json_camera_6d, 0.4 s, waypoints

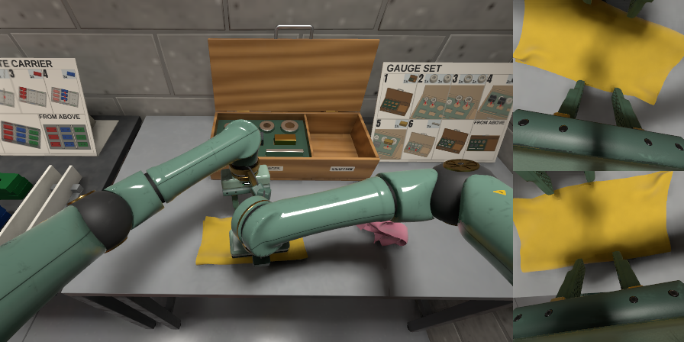R 3 183 564, -2 47 88, 99 -9 7, 44. L -24 97 638, 3 79 62, -99 11 -10, 44. Base. Head 0 50. Camera 603, 0 -64 -77
{"right": {"position": [0.003, 0.183, 0.564], "rotation": [-0.116, -0.876, 0.468, 0.993, -0.093, 0.072], "gripper": 0.044}, "left": {"position": [-0.024, 0.097, 0.638], "rotation": [0.143, 0.608, -0.781, -0.989, 0.109, -0.096], "gripper": 0.044}, "base": [0.000, 0.000, 0.000], "head": [-0.002, 0.872]}

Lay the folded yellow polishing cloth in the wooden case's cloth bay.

{"right": {"position": [-0.009, 0.184, 0.572], "rotation": [-0.002, -0.883, 0.470, 1.000, -0.002, 0.000], "gripper": 0.044}, "left": {"position": [-0.012, 0.107, 0.639], "rotation": [0.030, 0.614, -0.789, -1.000, 0.019, -0.023], "gripper": 0.044}, "base": [0.000, 0.000, 0.000], "head": [-0.002, 0.872]}
